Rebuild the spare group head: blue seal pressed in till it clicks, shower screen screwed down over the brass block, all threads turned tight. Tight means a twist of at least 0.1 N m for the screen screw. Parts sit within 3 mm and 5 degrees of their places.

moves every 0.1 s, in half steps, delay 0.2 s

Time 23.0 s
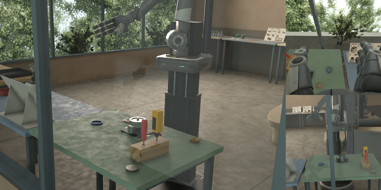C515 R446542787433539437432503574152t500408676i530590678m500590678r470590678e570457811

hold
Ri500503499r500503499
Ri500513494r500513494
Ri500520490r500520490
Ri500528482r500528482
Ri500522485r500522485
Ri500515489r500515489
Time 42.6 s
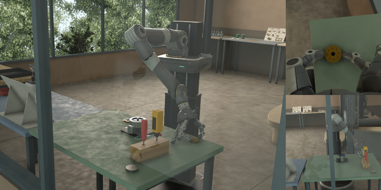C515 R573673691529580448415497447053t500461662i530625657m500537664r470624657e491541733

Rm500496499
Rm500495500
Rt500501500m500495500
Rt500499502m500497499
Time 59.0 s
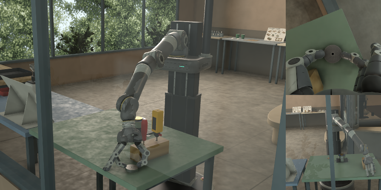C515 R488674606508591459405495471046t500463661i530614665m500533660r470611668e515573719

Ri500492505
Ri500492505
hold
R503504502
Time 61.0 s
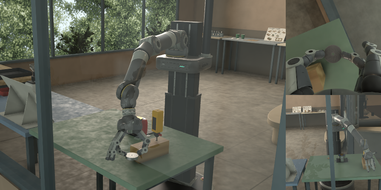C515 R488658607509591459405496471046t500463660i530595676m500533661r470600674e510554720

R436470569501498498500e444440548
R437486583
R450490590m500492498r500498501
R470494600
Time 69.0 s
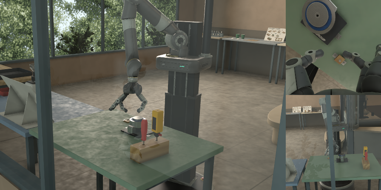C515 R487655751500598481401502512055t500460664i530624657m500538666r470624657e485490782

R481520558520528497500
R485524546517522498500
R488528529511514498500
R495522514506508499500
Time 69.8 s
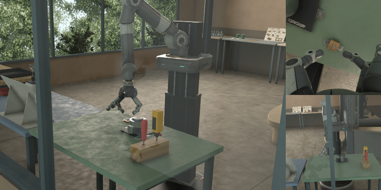C515 R481663770500600500409501542055t500460664i530624657m500538666r470625657e484495773

R497518500t500512494m500488494
R497520500
R498520499m500491499
R500520500
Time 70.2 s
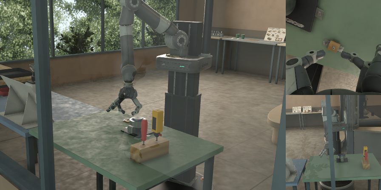C515 R481665770500600500409500542039t500467659i530624657m500530661r470625657e482497773

R499518502t500502500m500495500
R499518502t500505501m500494500
R500518500
R500518500
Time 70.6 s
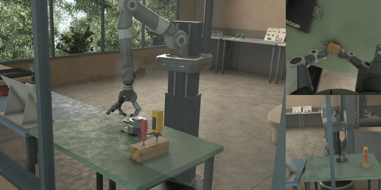C515 R481669770500600500409500542028t500472657i530624657m500523661r470625657e480501772

R500516500t500504500
hold
R500502500t500503500
Rt500500499m500497499
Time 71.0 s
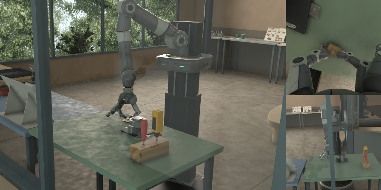C515 R481673770500600500409500542019t500477658i530624657m500519660r470625657e477505772

Rt500502498i500496504m500493497r500497502
Rt500500499i500500501m500498499r500499500
Rt500503500i500501499m500498500r500501499
Rt500504501m500497501
hold
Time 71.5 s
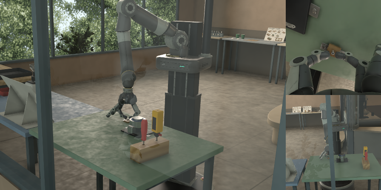C515 R481673770500600500409500542012t500479657i530623659m500514659r470622659e477505772

Rt500505501i500502498m500496501
Rt500505500m500496500
Rt500505500m500495500
Rt500500499m500499499
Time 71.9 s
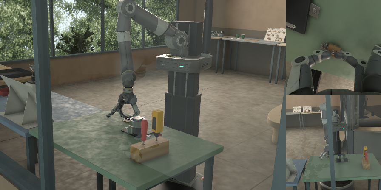C515 R481673770500600500409500542007t500482658i530622660m500512660r470625656e477505772

Rt500501498i500501499m500496497r500496503
Ri500498502r500493506
R500500500t500503499i500496503m500495498r500493506
R500494500i500495504r500492506
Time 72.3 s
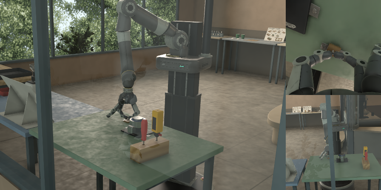C515 R481673770500600500409500542003t500484658i530621660m500511660r470624657e477505772

R500486500t500503499m500496499r500492506
R500482500i500495504m500496498r500492506
R500478500r500492505
R500470500
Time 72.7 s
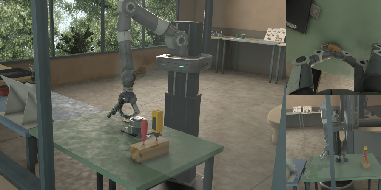C515 R481672770500600500409500542003t500484658i530616664m500510660r470615665e478504772

R500464500i500500499r500496502
R500466500i500501499r500498501
R500474500
R500488500i500496503
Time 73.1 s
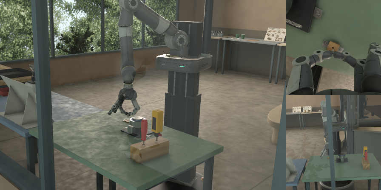C515 R481665770500600500409500542003t500484658i530612667m500510660r470607670e482498773

hold
R500500500i500497502r500499501
hold
R501498498
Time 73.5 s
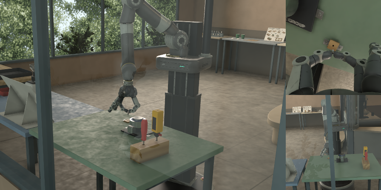C515 R481662770500600500409500542003t500484658i530610668m500510660r470606670e484494773

R502486494i500499500
R505474484500504500500
R514466458502510501500i500498501
R523466432502516501500i500497502
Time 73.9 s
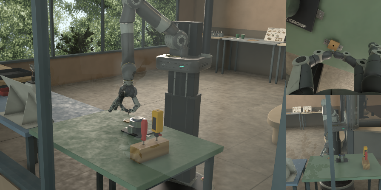C515 R481661769500600500409500542003t500484658i530610669m500510660r470605671e485493773

R528470416500520500500
R530474410500522500500
R530476410500522500500
R531478413500520500500
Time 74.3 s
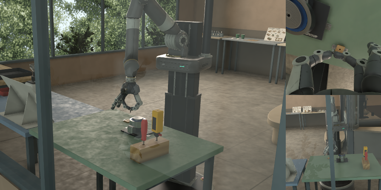C515 R485654756500600500415500552003t500484658i530606670m500510660r470605671e498487763

R528482419500518500500
R524486428500516500500e560498460
R520492437500514500500
R516500449500512500500
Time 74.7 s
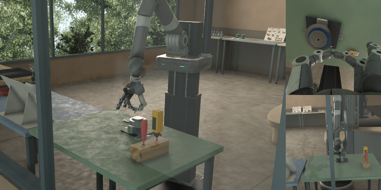C515 R492649737500600500424500565003t500484658i530606671m500510660r470605671e515484749

R512510467500508500500
R506518485
R501514496
hold
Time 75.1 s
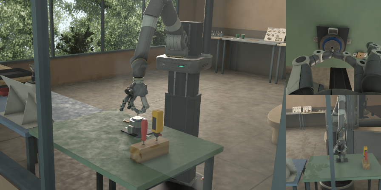C515 R496649726500600501431499572003t500484658i530606671m500510660r470605671e523486742

hold
hold
hold
R499502502
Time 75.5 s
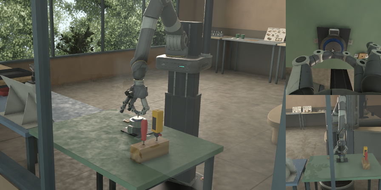C515 R496651725500600500431500572003t500484658i530606671m500510660r470605671e522488741

hold
R500502500
R500504500
R500506500
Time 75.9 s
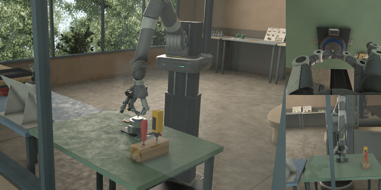C515 R496651725500600500431500572003t500484658i530606671m500510660r470605671e522488741

R500508500
R500506500
hold
R500500500
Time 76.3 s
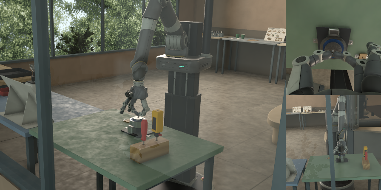C515 R496652725500600501430500572003t500484658i530606671m500510660r470605671e521489741

hold
hold
R499502502
R499504502
R499504502
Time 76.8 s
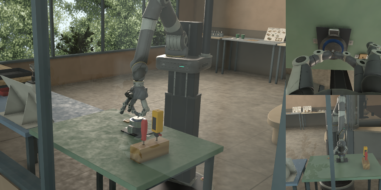C515 R496653725500600500431500572003t500484658i530606671m500510660r470605671e521489741

R500504500
R500504500
R500504500
hold
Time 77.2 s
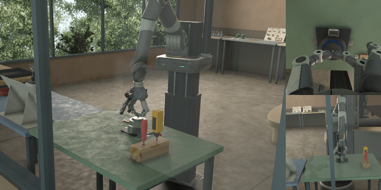C515 R496654726500600500431500572003t500484658i530606671m500510660r470605671e520490741

hold
Rt500502499
Rt500501500m500499500
Rt500499500m500501500
Rt500497500m500502500
Rt500496500m500504500
Rt500494500i500502499m500507500r500502499
Rt500497500i500510493r500511493
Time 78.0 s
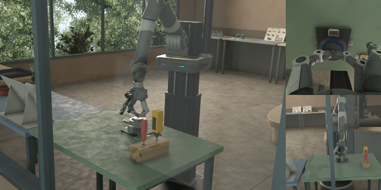C515 R495654726500600500431500572003t500484658i530606671m500511660r470605671e520490740

Ri500514490r500514490
Ri500514490r500514490
Ri500510492r500510492
R500498500i500506495r500506495
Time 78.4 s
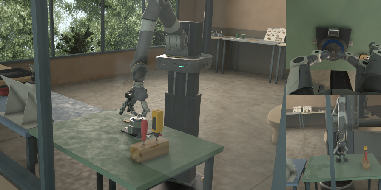C515 R496654726500600500431500572014t500479658i530613666m500517660r470614666e520490740

R500488500
R500474500i500505496r500503497
R500458500
R499450502i500503497
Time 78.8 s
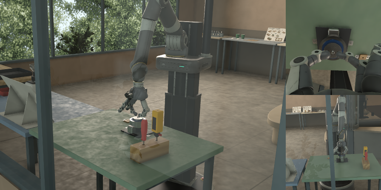C515 R495653726500600500430500572015t500479658i530621660m500518660r470622660e520489741

R502458501t500501500
R500470500
R498484499
hold
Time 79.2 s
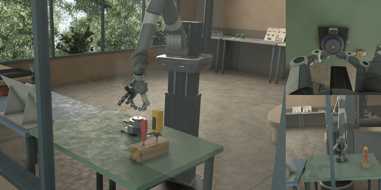C515 R495644726500600500431500572015t500479658i530625657m500518660r470622659e527482745

hold
Rt500499500m500501500
Rt500492508i500495504m500509507r500499500
Rt500472518i500485512m500531518r500488509
Rt500446521i500473518m500550520r500476515
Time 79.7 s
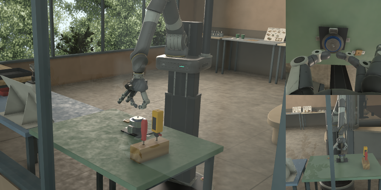C515 R495641726500600500431500572014t500480658i530625657m500518660r470622659e528481746

Rt500438512i500471517m500557511r500479512
Ri500478512m500540502r500488507
Ri500489505m500521498r500496501
Rt500487496m500513497r500495501
